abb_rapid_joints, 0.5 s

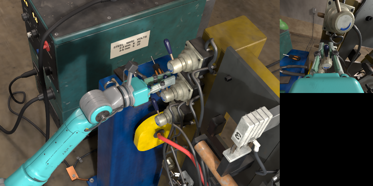R joints 40 20 111 -8 -41 -10, 861 -500 1085, 70 -71 0, -69 -68 27, 14. Camera 90 -535 1977, 61 9 -79, 26 -96 9
MoveAbsJ [40.1,20.4,110.8,-8.0,-41.3,-9.5], vmax, fine, tool0;
g_MoveTo 13.9;

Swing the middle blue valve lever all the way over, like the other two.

MoveAbsJ [37.9,19.9,109.8,-11.1,-40.0,-28.7], vmax, fine, tool0;
g_MoveTo 0.0;
